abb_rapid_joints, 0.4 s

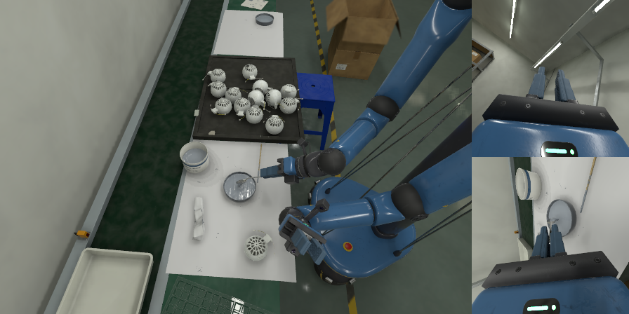R joints -50 18 82 -47 -72 -46, 557 111 117, 79 -13 -60, -61 -24 -76, 8. L joints 10 9 76 -144 -89 -50, 480 418 333, -1 59 80, 88 -38 29, 24. Torso joints 656. Camera 613 567 847, 5 -58 -82, -100 -8 -1
T_ROB_R: MoveAbsJ [-49.9,17.8,81.5,-46.6,-72.1,-46.4], vmax, fine, tool0;
T_ROB_R: g_MoveTo 8.2;
T_ROB_L: MoveAbsJ [9.8,9.2,76.0,-144.1,-88.6,-50.4], vmax, fine, tool0;
T_ROB_L: g_MoveTo 23.7;
Set_torso [655.7];

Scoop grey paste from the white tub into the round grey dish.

T_ROB_R: MoveAbsJ [-48.5,19.4,82.5,-41.3,-75.5,-34.7], vmax, fine, tool0;
T_ROB_R: g_MoveTo 0.0;
